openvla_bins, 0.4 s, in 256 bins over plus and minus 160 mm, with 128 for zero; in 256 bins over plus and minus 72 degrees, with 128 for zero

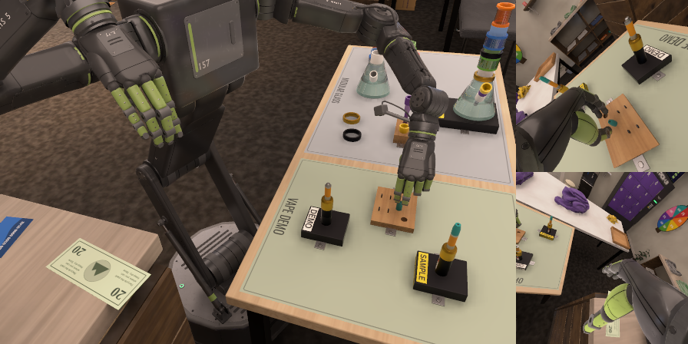R -163 -81 611, 7 77 63, 72 40 -57, 96, tips 15 -12 123, 21 106 124, 4 106 125, -13 107 122, -28 104 102. L 349 52 969, 7 78 62, 38 -60 71, 24, tips 15 -27 125, 24 -66 126, 6 -66 125, -10 -40 66, -22 -39 59. Base. Camera 738, -7 -78 -63

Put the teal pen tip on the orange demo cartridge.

128 128 128 128 128 128 255 128 128 128 128 128 128 128 128 128 128 128 128 128 128 128 130 146 142 128 128 128 63 128 128 128 128 128 128 128 128 128 128 128 128 128 128 128 128 128 128
